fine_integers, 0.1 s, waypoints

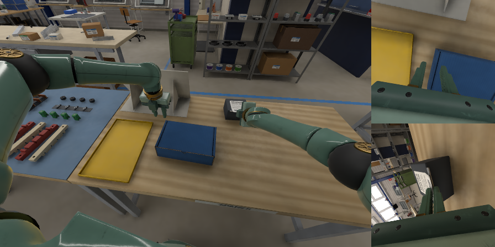R 742 -95 938, 80 17 -57, -56 -12 -82, 4. L 547 267 999, 16 1 -99, 9 -100 0, 32. Base. Head 17 46. Camera 126 23 1426, 67 20 -72, 28 -96 0
74241,-9525,93752,-17788,14352,-7477,429,54663,26733,99868,-31218,-1373,-2588,3184,0,0,0,2886,8017

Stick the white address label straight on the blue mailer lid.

74280,-9579,93740,-17788,14375,-7509,121,54685,26730,99849,-31219,-1372,-2584,3184,9,-10,-4,3018,8029
